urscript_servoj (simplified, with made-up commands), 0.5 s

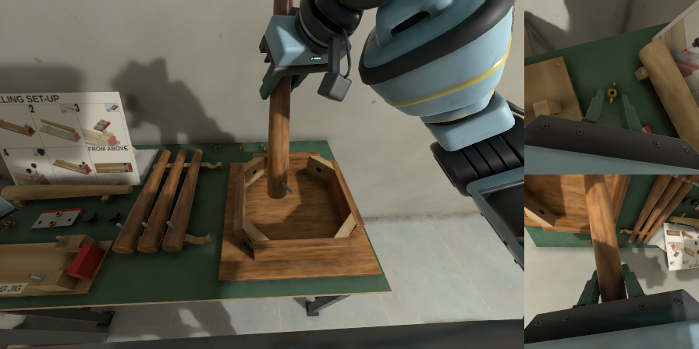R joints 113 19 -47 104 65 -105 47, 552 -45 365, 50 32 -81, -42 90 10, 37. L joints 59 79 -43 79 49 -57 -112, 489 723 31, 31 49 -82, 84 -54 -1, 28. Torso joints 359. Base. Camera 209 -4 518, 66 -3 -75, -5 -100 0
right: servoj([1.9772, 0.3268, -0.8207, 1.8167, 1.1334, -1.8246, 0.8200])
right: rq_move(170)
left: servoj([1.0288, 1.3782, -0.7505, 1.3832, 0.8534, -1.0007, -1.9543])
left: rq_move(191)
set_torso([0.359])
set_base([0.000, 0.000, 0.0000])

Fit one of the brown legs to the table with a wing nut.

right: servoj([1.9792, 0.3259, -0.8194, 1.8150, 1.1364, -1.8271, 0.8206])
right: rq_move(193)
left: servoj([1.0285, 1.3624, -0.7525, 1.3595, 0.8472, -0.9879, -1.9622])
left: rq_move(255)
